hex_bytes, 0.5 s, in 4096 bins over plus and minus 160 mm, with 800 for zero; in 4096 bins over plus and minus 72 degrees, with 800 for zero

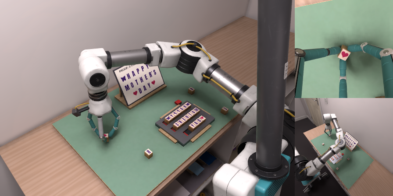R -160 738 619, 0 100 0, -6 0 100, 19, tips 0 -13 198, 15 7 199, -16 7 199. Base. Camera 780, 0 66 75, 100 0 0

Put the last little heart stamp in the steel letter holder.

3C184B65C7FA7F9980F93800800800800800800800800800800800800
